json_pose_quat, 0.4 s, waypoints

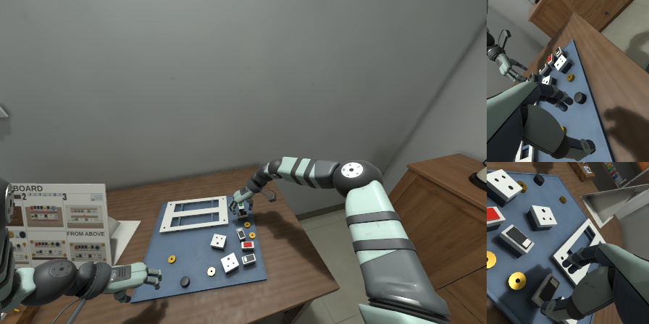R 558 -130 854, -1 0 -100, 5 100 0, 54, tips 12 6 105, 20 73 106, 5 73 105, -8 34 56. L 351 197 884, -1 1 -100, -24 97 1, 56, tips 13 -5 104, 20 -73 105, 5 -74 106, -8 -34 55. Base. Camera 140 -23 1413, 78 -21 -59, -26 -97 0
{"right": {"position": [0.558, -0.130, 0.854], "rotation": [0.003, -0.025, -1.000, 0.001], "gripper": 0.054, "thumb": [0.012, 0.006, 0.105], "index": [0.020, 0.073, 0.106], "middle": [0.005, 0.073, 0.105], "ring": [-0.008, 0.034, 0.056]}, "left": {"position": [0.351, 0.197, 0.884], "rotation": [0.002, 0.123, -0.992, -0.007], "gripper": 0.056, "thumb": [0.013, -0.005, 0.104], "index": [0.020, -0.073, 0.105], "middle": [0.005, -0.074, 0.106], "ring": [-0.008, -0.034, 0.055]}, "base": [0.000, 0.000, 0.000]}

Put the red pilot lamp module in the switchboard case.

{"right": {"position": [0.558, -0.129, 0.854], "rotation": [0.000, -0.031, -1.000, 0.000], "thumb": [0.013, 0.006, 0.105], "index": [0.020, 0.074, 0.106]}, "left": {"position": [0.363, 0.109, 0.884], "rotation": [0.000, 0.002, -1.000, 0.003], "thumb": [0.013, -0.006, 0.104], "index": [0.020, -0.074, 0.105], "ring": [-0.008, -0.034, 0.054]}}
